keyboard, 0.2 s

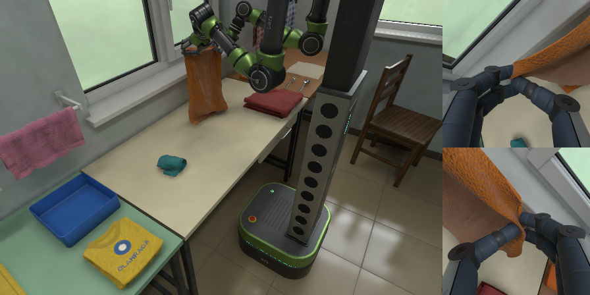R -43 450 1399, -64 63 44, 0 -57 82, 0, tips 0 -6 140, 12 11 146, -12 12 146. L -170 408 1215, -65 61 46, 76 56 33, 0, tips 0 2 141, 12 -8 145, -12 -2 143. Base. Camera 979, -2 62 78, 100 3 0

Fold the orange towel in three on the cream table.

R> a16 r22 w10 i2 j3 x1 middle 0 -1 -1 L> a16 r24 w10 i2 j2
